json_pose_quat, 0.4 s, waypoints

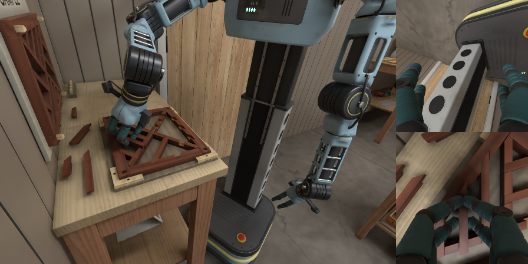R 511 -186 916, 7 -39 -92, -98 -22 1, 0, tips 19 -5 130, 19 8 130, -19 15 131, -19 -11 131. L 26 232 562, -51 -32 -80, 84 -37 -39, 112, tips 19 66 131, 19 -66 131, -19 -66 131, -19 66 131. Base. Camera 760 237 1220, -70 -49 -52, -60 80 6
{"right": {"position": [0.511, -0.186, 0.916], "rotation": [0.132, 0.764, -0.612, 0.154], "gripper": 0.000, "thumb": [0.019, -0.005, 0.130], "index": [0.019, 0.008, 0.130], "middle": [-0.019, 0.015, 0.131], "ring": [-0.019, -0.011, 0.131]}, "left": {"position": [0.026, 0.232, 0.562], "rotation": [0.024, -0.765, -0.561, 0.315], "gripper": 0.112, "thumb": [0.019, 0.066, 0.131], "index": [0.019, -0.066, 0.131], "middle": [-0.019, -0.066, 0.131], "ring": [-0.019, 0.066, 0.131]}, "base": [0.000, 0.000, 0.000]}

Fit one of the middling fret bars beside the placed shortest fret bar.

{"right": {"position": [0.511, -0.187, 0.905], "rotation": [0.131, 0.764, -0.612, 0.154], "thumb": [0.019, -0.002, 0.129], "index": [0.019, 0.005, 0.129], "middle": [-0.019, 0.010, 0.130], "ring": [-0.019, -0.007, 0.130]}, "left": {"position": [0.026, 0.233, 0.562]}}
